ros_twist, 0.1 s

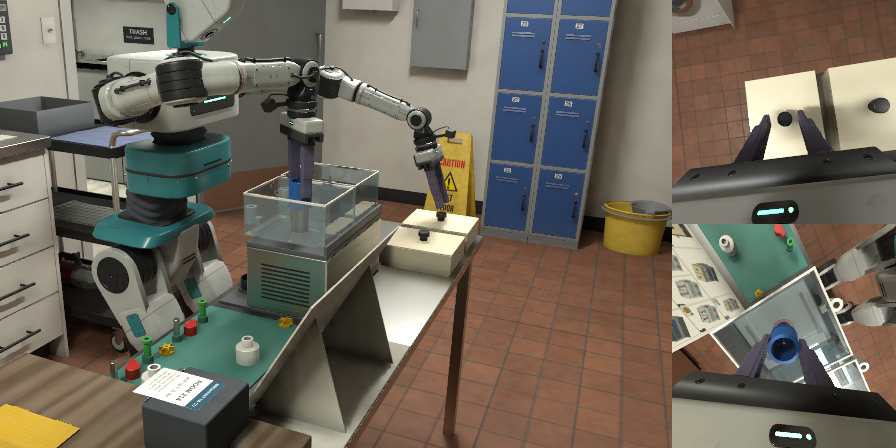R 432 -105 276, -1 0 -100, -77 64 0, 52. L 635 481 118, 34 -1 -94, -2 -100 0, 50. Base. Camera 1041 -1440 687, -34 88 -32, 93 37 3

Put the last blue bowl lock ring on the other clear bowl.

right_twist: {linear: {x: 0.001, y: 0.000, z: -0.081}, angular: {x: 0.00, y: 0.00, z: 0.00}}
right_gripper: {position: 0.040}
left_twist: {linear: {x: 0.000, y: 0.000, z: 0.000}, angular: {x: 0.00, y: 0.00, z: 0.00}}
left_gripper: {position: 0.050}
cmd_vel: {linear: {x: 0.000, y: 0.000}, angular: {z: 0.00}}
